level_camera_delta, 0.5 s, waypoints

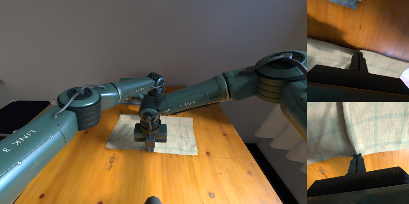R -9 446 302, 0 100 5, 100 0 -4, 2. L 10 446 492, 1 100 9, 100 -1 -4, 2. Base. Head 0 36. Camera 1222, 0 59 81, 100 0 0

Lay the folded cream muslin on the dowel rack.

R505306482498499497501 L495307477499499497501 B500500500 E500500
